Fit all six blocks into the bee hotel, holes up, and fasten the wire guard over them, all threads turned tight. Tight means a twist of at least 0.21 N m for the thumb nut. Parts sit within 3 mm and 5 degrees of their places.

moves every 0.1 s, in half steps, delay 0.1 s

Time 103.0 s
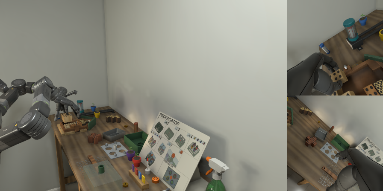C514 R393613573500600500582500557096t515488623i521606624m504606625r487607622l472604602e389591485 L350652705514599507547499412025t516474624i524435625m506435625r490457556l478458551e277594681

hold
hold
hold
L498498499497502501500
L498500499495504502500
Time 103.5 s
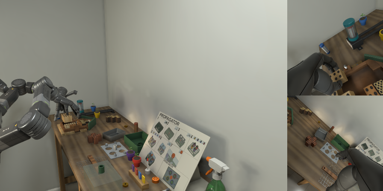C514 R393613573500600500582500557096t515488623i521606624m504606625r487607622l472604602e389591485 L350652705514599506547499412025t516474624i524435625m506435625r490457556l478458551e277594681

L497500501495504502500t500489497i500505499
L499500502
L498504499497502501500
L499508497
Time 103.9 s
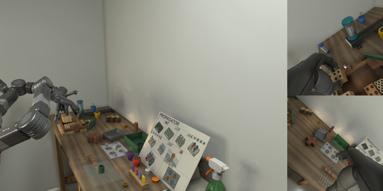C514 R393613573500600500582500557096t515488623i521606624m504606625r487607622l472604602e389591485 L350653705513599503545497411025t515474624i525435625m506434625r490457556l478458551e277594681

L499508497
L499508497
L499508497
L500510496
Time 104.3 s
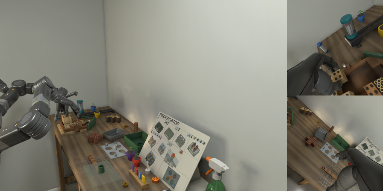C514 R393613573500600500582500557096t515488623i521606624m504606625r487607622l472604602e389591485 L350656705513599503545497411025t515474624i525435625m506434625r490457556l478458551e277596681

L502508496
L502508496
L500508496e504514505
L499508497e502516505
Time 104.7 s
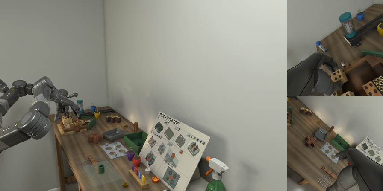C514 R393613573500600500582500557096t515488623i521606624m504606625r487607622l472604602e389591485 L350658705513599503545497411025t515474624i525435625m506434625r490457556l478458551e278597682

L499508497
L498508499
L497508496
L496508498
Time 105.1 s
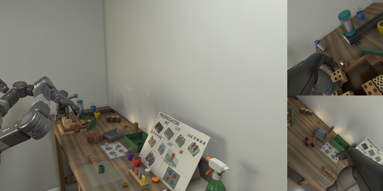C514 R393613573500600500582500557096t515488623i521606624m504606625r487607622l472604602e389591485 L350660705513599503545497411025t515474624i525435625m506434625r490457556l478458551e278599682

L496508498
L498510499
L497510496
L497510496
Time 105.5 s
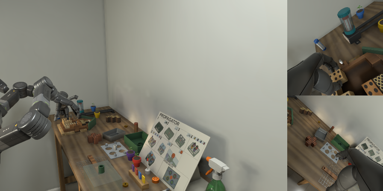C514 R393613573500600500582500557096t515488623i521606624m504606625r487607622l472604602e389591485 L350662705513599503545497411025t515474624i525435625m506434625r490457556l478458551e278599683

L496508498
L496508498
L498508499
L499506497
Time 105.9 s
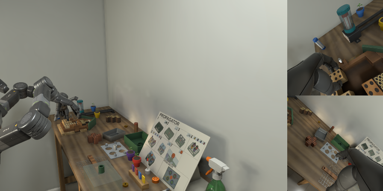C514 R393613573500600500582500557096t515488623i521606624m504606625r487607622l472604602e389591485 L350665705513599503545497411025t515474624i525434625m506434625r490457556l478458551e278601683

hold
hold
hold
Lt500494499i499503500m500502500
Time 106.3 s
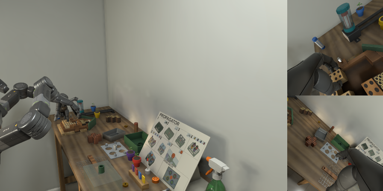C514 R393613573500600500582500557096t515488623i521606624m504606625r487607622l472604602e389591485 L350666705513599503545497411025t515474624i525434625m506434625r490457556l478458551e278601683

L499496497500498500500t499500500i500501500m500501500
Lt500501500i500499500m500499500
L498496499t500501500i500498500m500498500
Lt500502500i500497500m500497500
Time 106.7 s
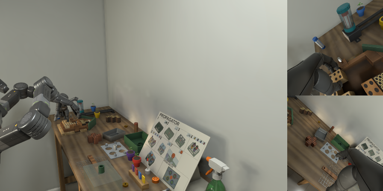C514 R393613573500600500582500557096t515488623i521606624m504606625r487607622l472604602e389591485 L350665705513599503546497411028t515476624i525433625m506433625r490457556l478458551e278601683

Lt500502500i500497500m500497500
Lt500504500i500495500m500495500r500500503l500501503
Lt500503500r500501504
Li499497500m501497500r500502507l501502506
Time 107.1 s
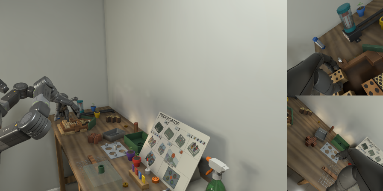C514 R393613573500600500582500557096t515488623i521606624m504606625r487607622l472604602e389591485 L350665705513599503546497411035t515479624i525429625m506429625r490457558l478459552e278601683

L499494497l500501503
L499480497r500499503l500500503
L499466497r500500502l500500502
L499458497r500500502
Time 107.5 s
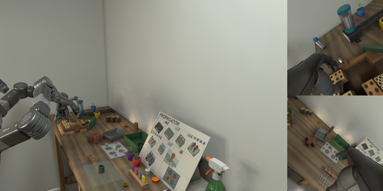C514 R393613573500600500582500557096t515488623i521606624m504606625r487607622l472604602e389591485 L350663705513599503546497411038t515480624i524427625m507427625r490458564l478460557e278600683

L498462499
L499476497r500501501l501500501
Lr500501501
hold
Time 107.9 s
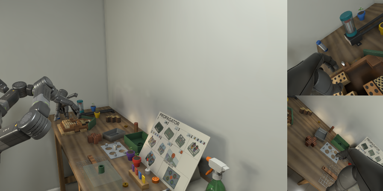C514 R393613573500600500582500557096t515488623i521606624m504606625r487607622l472604602e389591485 L350658705513599503546496411038t515480624i524427625m507427625r490460566l479460559e277599683

Ll500501501
hold
R497492496 L498492499
R496480495e505500507 L498478499e496512507
R496464495501500498500e508492511 L497460496501500498500e493516510
R495448497e505478512 L497446496e494510508
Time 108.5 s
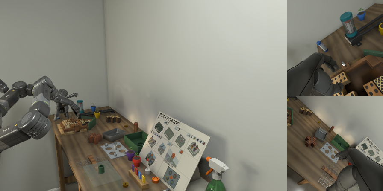C514 R393612572500600500582500557096t515488623i521606624m504606625r487607622l472604602e389591485 L350657705512599503546497411038t515480624i524427625m507427625r490460566l478461560e277599683

R496440498e499466511 L496440498e497498501
R497436496e498464512 L498438499e503496499
R501442498e497462510 L501442498e504490497
R501448498e494462506 L502448496e503486495
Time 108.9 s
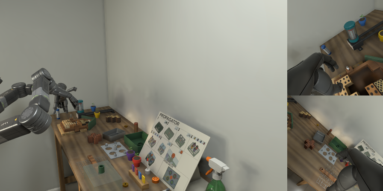C514 R392601572501600500582499557096t515488623i521606624m504606625r487607622l472604602e390585487 L349645705513599503546497411038t515480624i524427625m507427625r490460566l478461560e276600684

R501456498e495464504 L499456497e503482495
R499458497e496466503 L499458497e503484495
R501454498e495464504 L499454497e506486494
R501458498e497466505 L501458498e507492495
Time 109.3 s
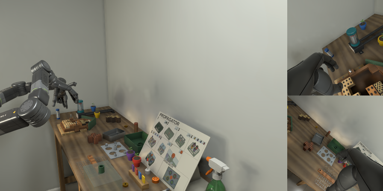C514 R393590572501600500582499557096t515488623i521606624m504606625r487607622l472604602e389576488 L350635705513599503546497411038t515480624i524427625m507427625r490460566l478461560e277596682

R501464498e498470504 L501462498e508498493
R500472500e499474502 L501472498e508504493
R500486500499500502500e503488504 Le507514495
Re503500506
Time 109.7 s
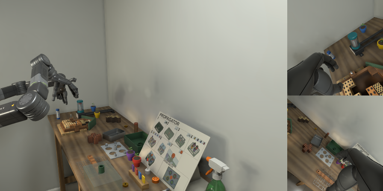C514 R393584573501600500582499557096t515488623i521606624m504606625r487607622l472604602e388571489 L350629705513599503546497411038t515480624i524427625m507427625r490460566l478461560e278597681

hold
hold
L499496497
hold
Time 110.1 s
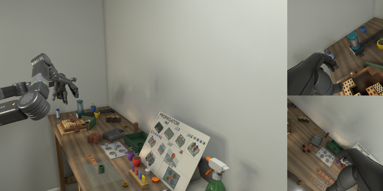C514 R393585573500600500582500557096t515488623i521606624m504606625r487607622l472604602e389572490 L350629705513599503546497411038t515480624i524427625m507427625r490460566l478461560e278597681

B503500498
B511502491
B525505480
L505500503499502502500 B538507469
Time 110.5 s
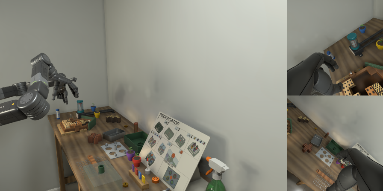C514 R393584572500600500583500556096t515488623i521606624m504606625r487607622l472604602e389572490 L352628705514599503545497411038t515480624i524427625m507427625r490460566l478461560e281597682

B548508461
B554509457
B554509457
B549508461
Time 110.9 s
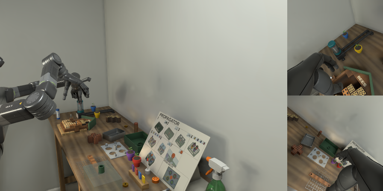C514 R414585572500600499589501546096t515488623i521606624m504606625r487607622l472604602e400572490 L387629709513599501533496406038t515480624i524427625m507427625r490460566l478461560e318597695

B539506468
B528504477
B513502488
R492496494501500498500
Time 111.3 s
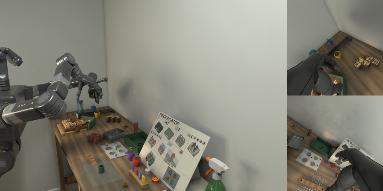C514 R427584570500600500592501538096t515488623i521606624m504606625r487607622l472604602e405571489 L413629708513599500526497403038t515480624i524427625m507427625r490460566l479461560e337597700

hold
hold
hold
hold
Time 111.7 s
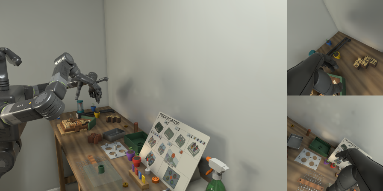C514 R425584569501600500592499538096t515488623i521606624m504606625r487607622l472604602e405572489 L411628707513599500525497403038t515480624i524427625m507427625r490460566l478461560e337597700

hold
hold
hold
R495498497 L508506506500510500500t500501500i500498500m500498500
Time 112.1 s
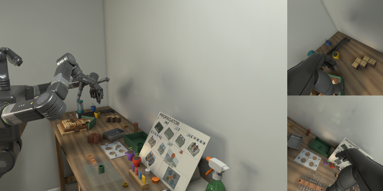C514 R427584569500600500592500538096t515488623i521606624m504606625r487607622l472604602e405572489 L413629708513599500525497403038t515480624i524427625m507427625r490460566l479461560e337597700

L524518519501522503500t500507500i500493500m500493500
R501500498 L546536536502542505500t500512500i500488500m500487500
L560544546502562505500t500515500i500485500m500485500
L566550551502578508500
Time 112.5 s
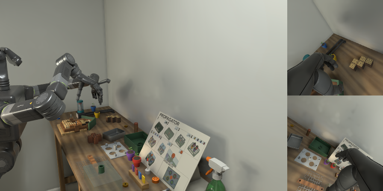C514 R427584569500600500592500538096t515488623i521606624m504606625r487607622l472604602e405572489 L417632711511599498512497401051t515486625i524420625m507420625r490460566l479461560e338598699

L563550552505586507500
L561552551506588506500
L560552548507586504500e510514494
L556554544507576504500e518512487
